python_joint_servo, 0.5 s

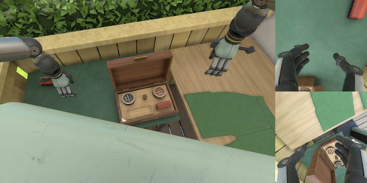R joints 109 38 -118 95 -72 14 -34, 556 -242 301, -1 0 -100, -100 -1 1, 78, tips 0 -49 145, 23 47 147, 0 47 147, -23 47 147. L joints 86 77 -121 105 -56 -9 -47, 381 463 113, 0 -1 -100, 95 31 0, 67, tips 0 43 145, 23 -41 147, 0 -41 147, -23 -42 147. Torso joints 892. Base. Head 12 64. Camera 113 13 797, 43 9 -90, 21 -98 0
right.servo_j([1.901, 0.656, -2.067, 1.666, -1.264, 0.236, -0.596])
right.gripper.move(0.078)
right.move_thumb(0.000, -0.049, 0.145)
right.move_index(0.023, 0.047, 0.147)
right.move_middle(0.000, 0.047, 0.147)
right.move_ring(-0.023, 0.047, 0.147)
left.servo_j([1.506, 1.352, -2.120, 1.829, -0.969, -0.151, -0.824])
left.gripper.move(0.067)
left.move_thumb(0.000, 0.043, 0.145)
left.move_index(0.023, -0.041, 0.147)
left.move_middle(0.000, -0.041, 0.147)
left.move_ring(-0.023, -0.042, 0.147)
torso.move(0.892)
base.move(0.000, 0.000, 0.000)
head.move(0.208, 1.115)

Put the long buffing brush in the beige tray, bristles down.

right.servo_j([1.900, 0.656, -2.067, 1.667, -1.264, 0.235, -0.596])
left.servo_j([1.470, 1.310, -2.122, 1.399, -0.915, 0.081, -1.172])
left.gripper.move(0.068)
left.move_thumb(0.000, 0.044, 0.145)
head.move(0.210, 1.115)
